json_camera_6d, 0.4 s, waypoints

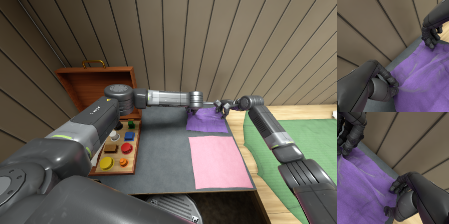R 323 10 742, -5 65 76, -20 -75 63, 40, tips 15 19 125, 21 74 126, 4 74 125, -12 75 122, -28 76 109. L 156 3 726, 5 66 75, -15 74 -65, 5, tips 14 -38 125, 21 -51 126, 4 -65 124, -12 -52 122, -28 -54 109. Base. Head 18 48. Camera 1429, -1 -66 -75
{"right": {"position": [0.323, 0.010, 0.742], "rotation": [-0.978, 0.120, -0.173, -0.203, -0.748, 0.632], "gripper": 0.040, "thumb": [0.015, 0.019, 0.125], "index": [0.021, 0.074, 0.126], "middle": [0.004, 0.074, 0.125], "ring": [-0.012, 0.075, 0.122], "little": [-0.028, 0.076, 0.109]}, "left": {"position": [0.156, 0.003, 0.726], "rotation": [0.987, 0.077, -0.139, -0.150, 0.743, -0.652], "gripper": 0.005, "thumb": [0.014, -0.038, 0.125], "index": [0.021, -0.051, 0.126], "middle": [0.004, -0.065, 0.124], "ring": [-0.012, -0.052, 0.122], "little": [-0.028, -0.054, 0.109]}, "base": [0.000, 0.000, 0.000], "head": [0.316, 0.839]}

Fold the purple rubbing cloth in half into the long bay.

{"right": {"position": [0.325, 0.005, 0.737], "rotation": [-0.978, 0.119, -0.173, -0.203, -0.748, 0.632], "gripper": 0.040, "thumb": [0.015, 0.019, 0.125], "index": [0.021, 0.074, 0.125], "middle": [0.004, 0.074, 0.125], "ring": [-0.013, 0.075, 0.122], "little": [-0.028, 0.076, 0.109]}, "left": {"position": [0.156, -0.008, 0.714], "rotation": [0.987, 0.078, -0.139, -0.151, 0.743, -0.652], "gripper": 0.000, "thumb": [0.018, -0.062, 0.115], "index": [0.019, -0.035, 0.119], "middle": [0.004, -0.064, 0.124], "ring": [-0.012, -0.052, 0.122], "little": [-0.028, -0.054, 0.109]}, "base": [0.000, 0.000, 0.000], "head": [0.316, 0.839]}
